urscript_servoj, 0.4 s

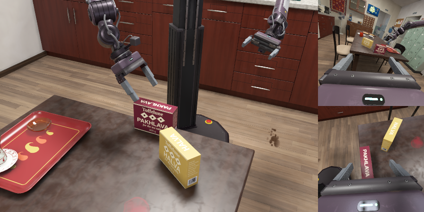R joints 32 82 -56 86 -35 21 -127, 510 -437 922, 48 42 -77, 66 -75 0, 110. L joints -17 60 -38 113 4 28 -137, 377 97 944, 54 -84 -7, -81 -54 21, 110. Torso joints 807. Camera 1347 -697 1401, -80 30 -53, 34 94 1
servoj([0.5545, 1.4324, -0.9723, 1.4935, -0.6066, 0.3594, -2.2083]) # right
rq_move(0) # right
servoj([-0.2981, 1.0510, -0.6604, 1.9706, 0.0716, 0.4861, -2.3904]) # left
rq_move(0) # left
set_torso([0.807])

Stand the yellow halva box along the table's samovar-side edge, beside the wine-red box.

servoj([0.7164, 1.1962, -0.9178, 1.3429, -0.7309, 0.0778, -2.0642]) # right
servoj([-0.2991, 1.0520, -0.6601, 1.9721, 0.0726, 0.4857, -2.3907]) # left
